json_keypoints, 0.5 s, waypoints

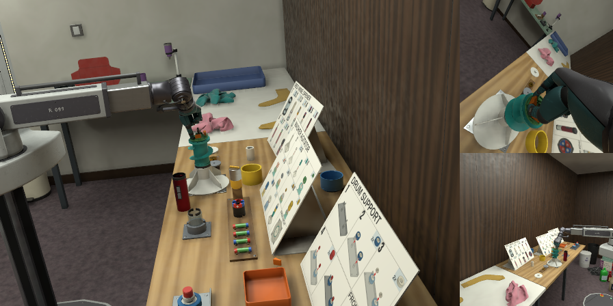R 497 451 976, 10 9 -99, -41 91 4, 2, tips 15 33 122, 16 66 123, 7 33 74, -8 29 67, -17 31 59. Base. Camera 1253 -1065 1555, -35 86 -37, 94 33 -10
{"arm": {"points": [484.4, 439.3, 1095.0, 501.2, 440.6, 975.7, 492.2, 460.5, 976.7], "thumb": [15.3, 32.7, 121.6], "index": [15.5, 66.2, 122.7], "middle": [6.7, 32.9, 74.3], "ring": [-7.7, 29.1, 66.9], "little": [-17.2, 30.9, 59.4]}, "base": [0.0, 0.0, 0.000]}

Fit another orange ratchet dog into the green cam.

{"arm": {"points": [485.5, 438.9, 1106.1, 502.7, 439.3, 986.7, 492.9, 461.1, 987.8], "thumb": [15.3, 31.2, 121.5], "index": [15.7, 68.0, 122.6], "middle": [6.6, 32.9, 74.6], "ring": [-7.3, 29.0, 67.1], "little": [-16.5, 30.8, 59.4]}}
